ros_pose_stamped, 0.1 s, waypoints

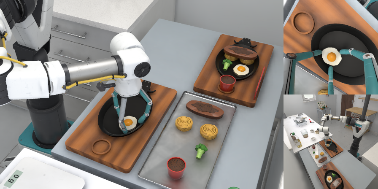R 512 -220 883, 0 1 -100, -7 100 1, 63, tips 0 -39 199, 34 19 199, -31 18 199. Base. Camera 857 -993 1763, -27 69 -67, 93 36 0
pose: {position: {x: 0.5123, y: -0.2195, z: 0.8835}, orientation: {x: -0.036, y: 0.999, z: 0.003, w: 0.000}}
gripper: {position: 0.0626}
thumb: {thumb_x: 0.0000, thumb_y: -0.0386, thumb_z: 0.1987}
index: {index_x: 0.0340, index_y: 0.0189, index_z: 0.1987}
middle: {middle_x: -0.0307, middle_y: 0.0179, middle_z: 0.1987}
base: {forward: 0.0000, left: 0.0000, turn_left: 0.000}

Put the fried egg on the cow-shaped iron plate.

pose: {position: {x: 0.5346, y: -0.2216, z: 0.9135}, orientation: {x: -0.071, y: 0.997, z: 0.027, w: 0.006}}
gripper: {position: 0.0729}
thumb: {thumb_x: 0.0000, thumb_y: -0.0434, thumb_z: 0.1997}
index: {index_x: 0.0378, index_y: 0.0212, index_z: 0.1997}
middle: {middle_x: -0.0371, middle_y: 0.0216, middle_z: 0.1996}
base: {forward: 0.0002, left: 0.0000, turn_left: 0.000}
